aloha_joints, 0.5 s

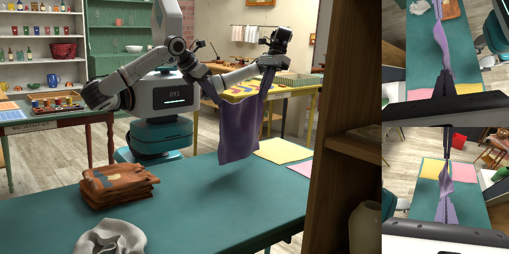R joints 105 33 -64 100 -66 80 -8, 420 13 1074, 12 64 -76, 99 -12 5, 2. L joints 130 57 -94 90 -49 98 -48, 429 232 1071, 8 -44 -89, -100 1 -9, 3. Torso joints 210. Base. Camera 1396 -782 1350, -79 55 -29, 57 82 2
[2.265, 1.003, -1.645, 1.576, -0.859, 1.705, -0.841, 0.02, 1.836, 0.573, -1.120, 1.742, -1.160, 1.394, -0.141, 0.02, 0.210, 0.000, 0.000, 0.000]

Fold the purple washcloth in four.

[2.296, 1.015, -1.644, 1.598, -0.901, 1.765, -0.834, 0.01, 1.814, 0.547, -1.108, 1.729, -1.160, 1.399, -0.260, 0.00, 0.211, 0.000, 0.000, 0.000]
